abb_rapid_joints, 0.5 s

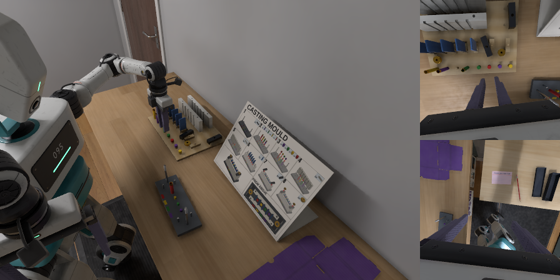R joints 144 62 -102 109 -52 115 -71, 319 -300 314, 0 0 -100, -82 -57 0, 128. L joints 92 82 -77 121 -82 102 -101, 352 372 118, 1 -1 -100, 64 -77 1, 27. Torso joints 330. Base. Camera 599 -490 822, -4 74 -67, 100 6 0
T_ROB_R: MoveAbsJ [144.2,61.9,-101.5,109.5,-52.1,115.0,-71.3], vmax, fine, tool0;
T_ROB_R: g_MoveTo 128.0;
T_ROB_L: MoveAbsJ [91.6,81.9,-77.1,120.7,-82.1,101.7,-100.6], vmax, fine, tool0;
T_ROB_L: g_MoveTo 27.0;
Set_torso [329.6];
Set_base [0.0,0.0,0.0];

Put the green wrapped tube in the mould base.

T_ROB_R: MoveAbsJ [144.2,61.8,-101.5,109.5,-52.2,115.1,-71.3], vmax, fine, tool0;
T_ROB_L: MoveAbsJ [87.0,95.0,-78.1,116.0,-86.0,97.4,-119.0], vmax, fine, tool0;
T_ROB_L: g_MoveTo 28.1;
Set_base [0.1,0.0,0.0];
